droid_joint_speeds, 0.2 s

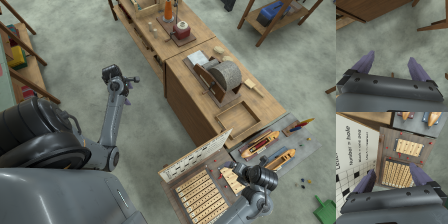R joints 4 -8 2 94 -32 -96 -166, 457 -151 287, 5 9 -99, 27 -96 -7, 94. L joints -5 -6 46 110 30 -102 66, 267 505 303, 10 -5 -99, -63 -78 -3, 94. Torso joints 771. Base. Head 53 68. Camera 194 45 1067, 23 29 -93, 79 -61 0

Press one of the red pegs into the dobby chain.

[0.00, 0.00, 0.00, 0.00, 0.00, 0.00, 0.00, 0.00, 0.00, 0.00, 0.00, 0.00, 0.00, 0.00, 0.00, 0.00, 0.000, -0.001, -0.039, 0.15, 0.00, 0.00]
